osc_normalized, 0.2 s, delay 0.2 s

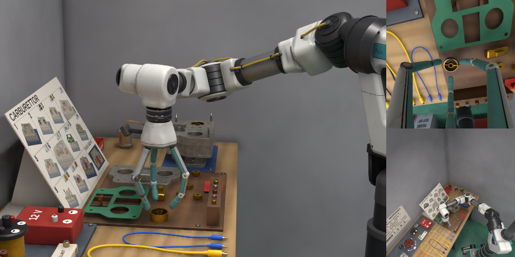R 473 -302 46, 0 0 -100, -96 -27 0, 54, tips 0 -33 199, 28 17 199, -30 17 200. Base. Camera 1109 966 644, -48 -83 -28, -87 49 2

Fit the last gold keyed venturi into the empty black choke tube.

[-0.007, 0.000, -0.037, 0.002, 0.002, 0.011, 0.47, 0.000, 0.022, 0.006, -0.017, -0.012, 0.007, 0.031, -0.021, -0.001, 0.000, 0.000, 0.000]
